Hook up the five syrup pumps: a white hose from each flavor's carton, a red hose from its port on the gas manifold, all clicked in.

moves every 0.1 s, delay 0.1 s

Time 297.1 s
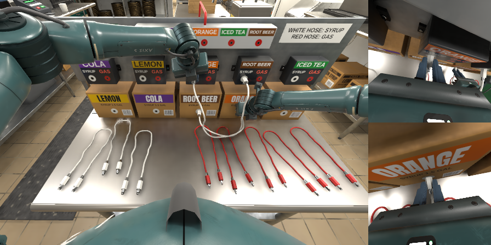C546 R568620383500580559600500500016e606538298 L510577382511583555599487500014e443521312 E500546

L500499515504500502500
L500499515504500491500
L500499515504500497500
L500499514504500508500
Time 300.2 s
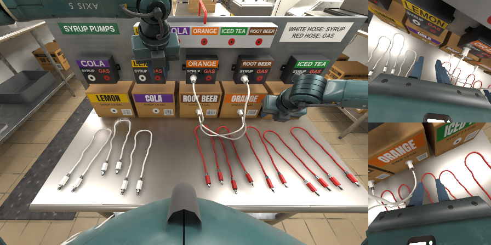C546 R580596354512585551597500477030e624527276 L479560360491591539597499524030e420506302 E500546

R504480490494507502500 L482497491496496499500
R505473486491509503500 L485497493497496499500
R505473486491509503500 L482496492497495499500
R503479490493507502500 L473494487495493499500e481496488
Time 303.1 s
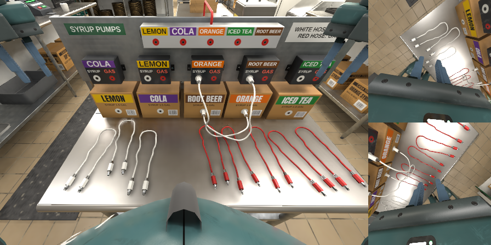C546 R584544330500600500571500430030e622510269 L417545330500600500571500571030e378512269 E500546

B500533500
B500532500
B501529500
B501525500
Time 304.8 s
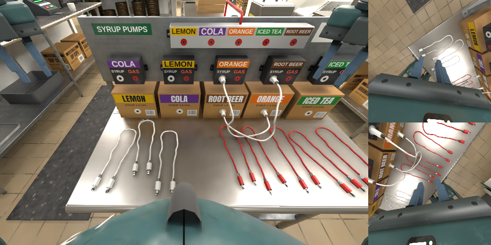C546 R581547329502600501564500424030e622510270 L418545330500600500571500571030e378512269 E500546

R469528493504529493500
R463532492504534492500e482487519
R462532492503534492500
R465529491502531492500
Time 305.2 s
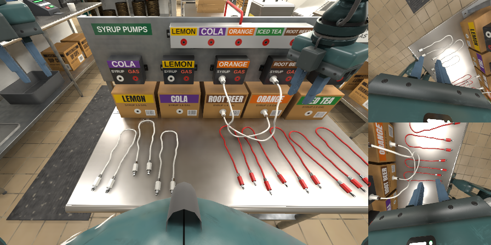C546 R567559326514599503525499403030e615506278 L418545330500600500571500571030e378512269 E500546

R472523492501525494500
R480515494501518496500
R487510496500512497500
R490507498500508498500
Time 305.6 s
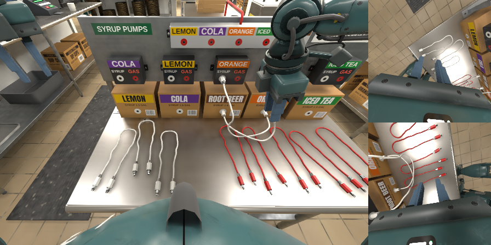C546 R556568323523597498491500400030e606503286 L418545330500600500571500571030e378512269 E500546

R486510497500511498500
R479515494500516496500e476495517
R469521491499523494500e464496524
R463525489498528494500e458501527
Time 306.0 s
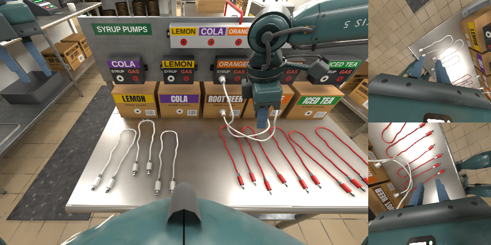C546 R548574321527596492471500404030e595502294 L418545330500600500571500571030e378512269 E500546

R465523490497526495500e461505524
R471519491498521496500
R480513493498514497500
R487508496499509498500
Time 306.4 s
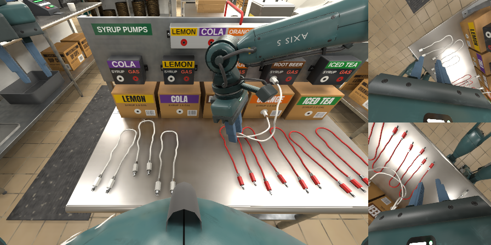C546 R535583317529593479442500419030e583503301 L418545330500600500571500571030e378512269 E500546

R488507497499509499500
R484510495498511498500
R474516492497517497500
R464521489496523496500
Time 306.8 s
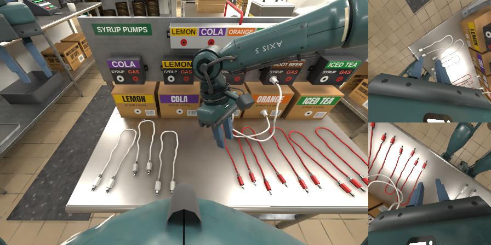C546 R527587315528592471427500431030e574507306 L418545330500600500571500571030e378512269 E500546

R455525485494529496500
R449528483493532497500
R447528482493532498500e468527510
R449528483493531498500e472526507
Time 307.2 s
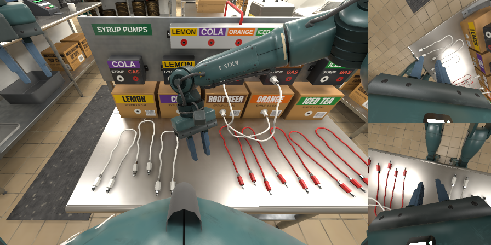C546 R510597309518587454407500463030e563516310 L418545330500600500571500571030e378512269 E500546

R460529487494524499500
R474529492496516500500
R486524496498509501500
R495517498
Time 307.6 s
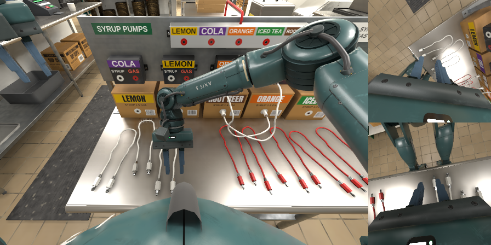C546 R491611303500582442400501500030e552529313 L418545330500600500571500571030e378512269 E500546

R500509500
hold
hold
hold
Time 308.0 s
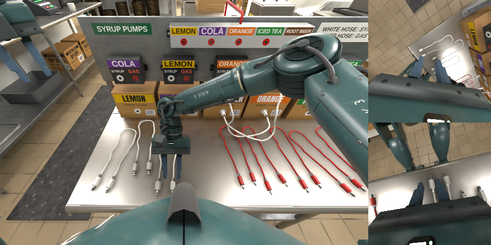C546 R491614303499582442400500501030e552530313 L418545330500600500571500571030e378512269 E500546

hold
R500504500
R499510500
R499519499
R499524499501499500500
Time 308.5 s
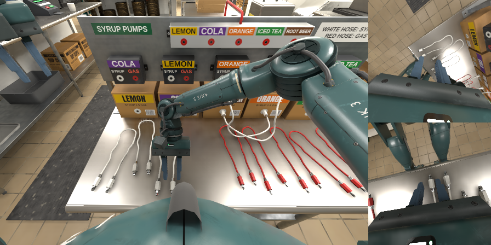C546 R491617303499582442400500501030e552531313 L418545330500600500571500571030e378512269 E500546

R499525499
R500522499
R500516499
R499511499
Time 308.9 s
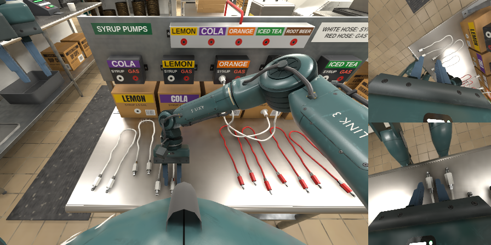C546 R491628302500582443400500501030e549539313 L418545330500600500571500571030e378512269 E500546

R500506500
hold
R500502500
hold
R500502500500500499470 L500501500500499500500
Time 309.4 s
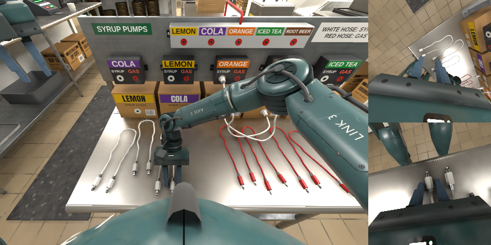C546 R490629302499582443400499500030e549540314 L418545330500600500571500571030e378512269 E500546

R500501500 L503504499501496501500
R501500500 L507510499502492502500
L514518497503484504500
L520526495504476506500
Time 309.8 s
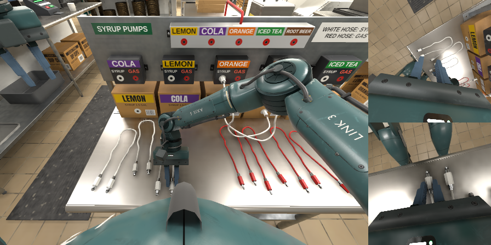C546 R490629302500582443400500500016e549540313 L421549329497600503560500580030e378513269 E500546

L525534492504470508500
R500499500 L529538491504467509500e512492517
R500494500 L528534491503469508500e516490520
R501488500 L522526492502475506500
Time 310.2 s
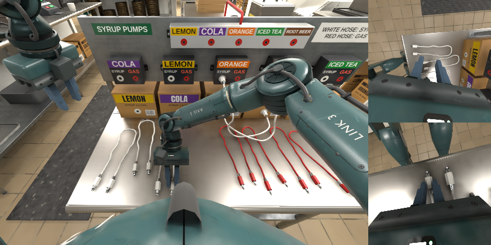C546 R491628302500582443400500500016e549540313 L432564325482598503519500598030e383510276 E500546

R507483500 L514517494501483504500
R516481500 L510511496501489503500
R529488500 L510510496500490503500
R540495500 L514514495500487504500
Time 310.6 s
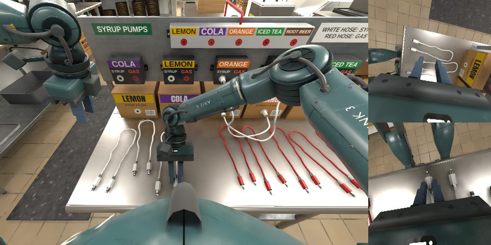C546 R498621302500582443400500501016e556533314 L438571323476597500498500600030e388509282 E500546

R546499499 L521522492499480505500
R547500499500500500500e544496495 L527528488498475507500
R545500499e544502493 L526526488498476507500
R541500500e542506491 L523521490499479505500
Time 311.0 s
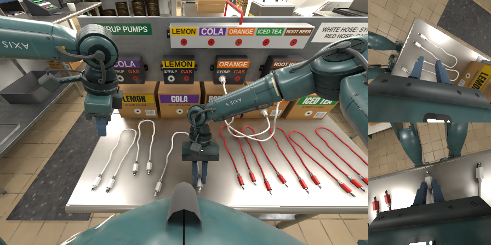C546 R517621302499582443400500501016e575531312 L448581318468594488466500594030e400509293 E500546

R530500500e531506492 L515514493499486503500
R518500499e516501495 L509509495499491502500
R508500500 L511510494499490502500
L517515492498486503500
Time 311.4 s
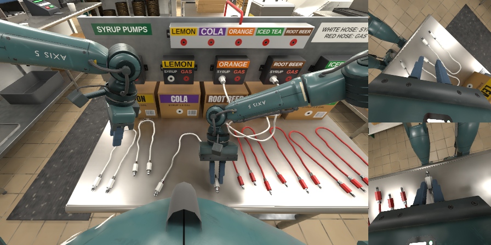C546 R527621302500582443400500501016e584532309 L454586315467592480449500586030e407510299 E500546

L527523488496479505500e529509519
L535529482494472506500e535516522
L542534478492468506500e535522521
L542535478492467505500e531528518
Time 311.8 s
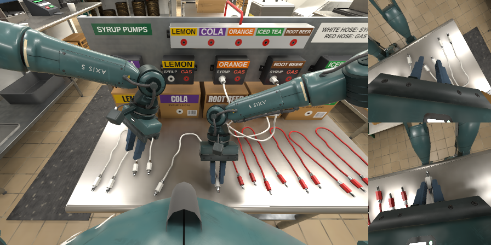C546 R527621302500582443400500501016e584532309 L466597309469588463424500565030e417515305 E500546

L535535482494473504500
L525534487495481502500
L513527493497490501500
L504518497
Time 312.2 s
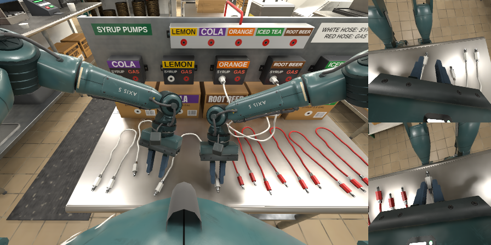C546 R527621302500582443400500501016e584532309 L479612302480582446406500534030e428527311 E500546

L501509500
L500503501501500499500
hold
L499499500
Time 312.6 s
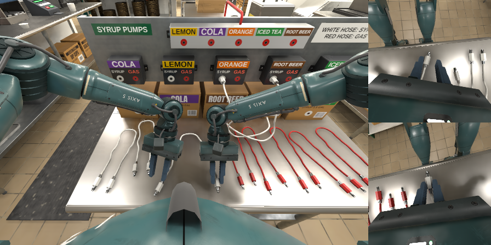C546 R527621302500582443400500501016e584532309 L480615302481582446406500533030e429531312 E500546

L500500500
L500504500500501500500
L500509499499502500500
L501517499499504501500
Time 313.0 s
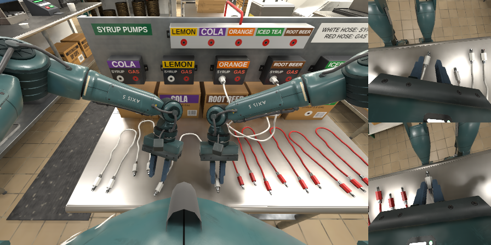C546 R527621302500582443400500501016e584532309 L480617302481582446406500534030e430532312 E500546

L501523498499505501500
L501523498500504500500
L500520498500503500500
L500516499
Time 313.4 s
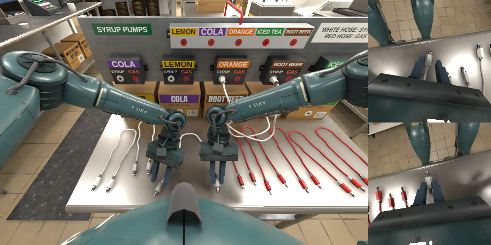C546 R527621302500582443400500501016e584532309 L480626301477581446408500540030e434538313 E500546

L499511499
L499506500
hold
hold
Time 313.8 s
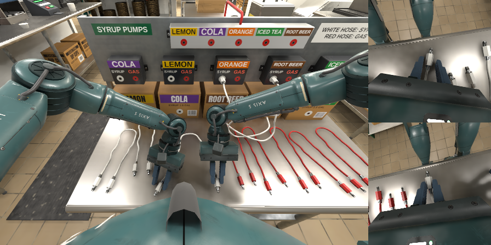C546 R527621302500582443400500501016e584532309 L480629301476581446408500540030e434540313 E500546

L500500500500500500470
hold
hold
hold
hold
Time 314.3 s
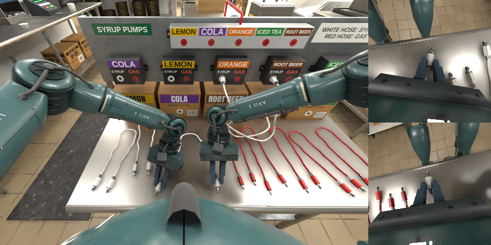C546 R527621302500582443400500501016e584532309 L480629301476581446408500540016e434540313 E500546

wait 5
R501499500 L500499500
R504497499500499500500 L496494499500501500500
R508493498500497500500 L490486498500502500500
R514486496500493500500 L482473498500505500500
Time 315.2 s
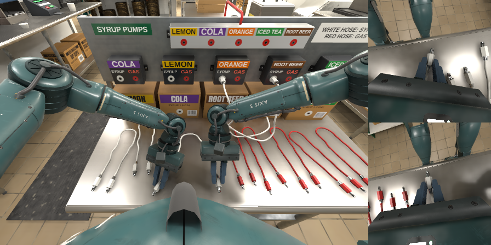C546 R529620301501582443400500499016e585531309 L478627300476581447409500541016e432538313 E500546

R520478495500487500500 L475461496500510500500
R523469495500479500500 L472454496500516500500e482463492
R522462496499471500500 L472451497500521500500
R519460498499465499500 L477453498500525501500
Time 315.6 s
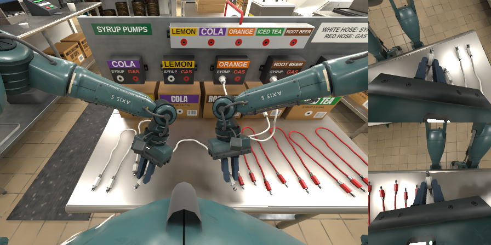C546 R538607299517582446405499469016e588522306 L466607299465582454421500561016e423522309 E500546

R516460500500463499500 L481457499500527501500
R514459500500461500500e491471494 L483458500500529501500
R513458499499461500500e493470491 L483458500500529500500
R513459500499462499500e498472489 L484459500500528500500
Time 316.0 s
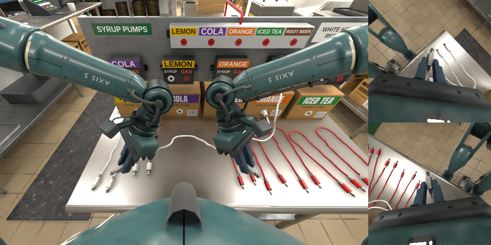C546 R544589299544582465438500422016e585510303 L459589299449582473453500588016e420509304 E500546

R513459500499462499500e503474486 L484460499500528501500
R513462500499465500500e507477484 L485463499500526501500
R511468500500469500500e507475482 L487467500499522500500e488476479
R507476500500477499500e503475482 L491475501499516500500e492477481
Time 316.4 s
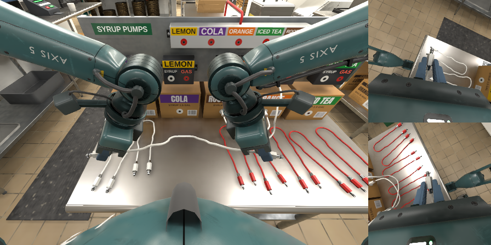C546 R550572299556582493487500401016e588499296 L452572299443582495491500600016e414498296 E500546

R504486500500487499500e501484488 L495486499500510500500e497484487
R502494501499494500500e502494494 L497494500e499492493
L499498501500501501500
R500500500
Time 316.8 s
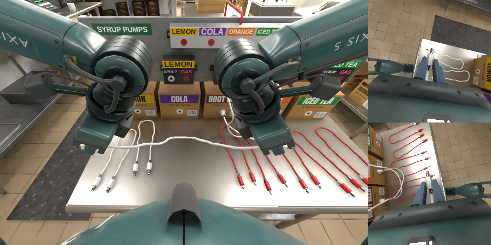C546 R551568299557582500500500400016e588494293 L451568299442582500500500600016e413494292 E500546

L500500500500500500500
hold
hold
B500498500
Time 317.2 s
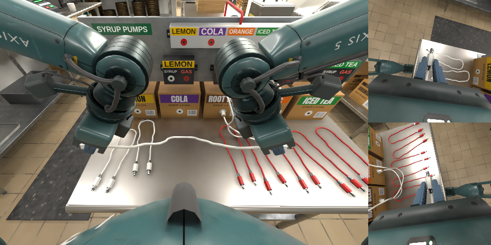C546 R551568299557582500500500400016e588494293 L451568299442582500500500600016e413494292 E500546

B500496500
B500493500
B500490500
B500487500
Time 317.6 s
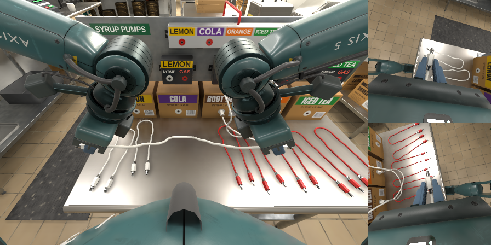C546 R551568299557582500500500400016e588494293 L451568299443582500500500600016e413494292 E500546

B500484500
B500481500
B500479500
B500477500
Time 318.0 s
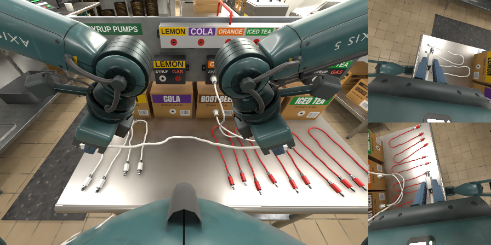C546 R551568299557582500500500400016e587494293 L451568299443582500500500600016e412494292 E500546

B500474500
B500472501
B500470501
B500468500
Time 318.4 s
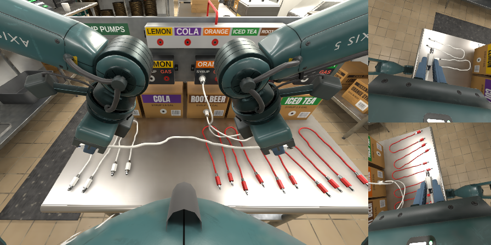C546 R551568299557582500500500400016e588494293 L450568299442582500500500600016e413494292 E500546

B500467500
B500465500
B500464500
B500463500
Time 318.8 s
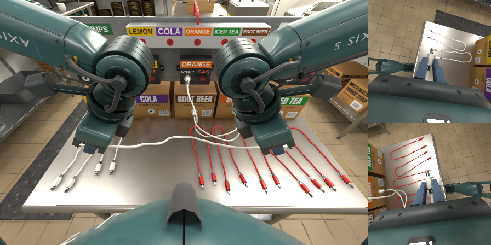C546 R551568299557582500500500400016e588494293 L451568299442582500500500600016e413494292 E500546

B500462500
B500461500
B500460501
B500461501
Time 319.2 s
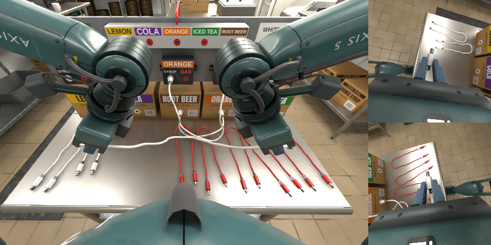C546 R551568299557582500500500400016e588494293 L450568299442582500500500600016e413494292 E500546

B500461500
B500462500
B500461500
B500462500
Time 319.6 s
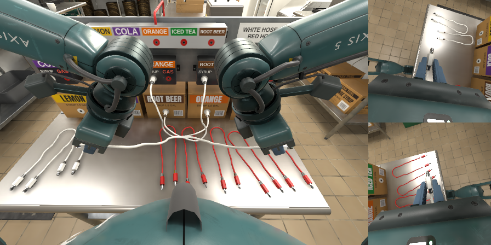C546 R551568299557582500500500400016e588494293 L451568299442582500500500600016e413494292 E500546

B500463500
B500465500
B500466500
B500467501
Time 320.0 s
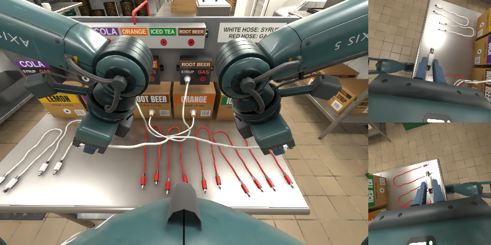C546 R551568299557582500500500400016e588494293 L451568299442582500500500600016e413494292 E500546

B500469501
B500471500
B500473500
B500475500
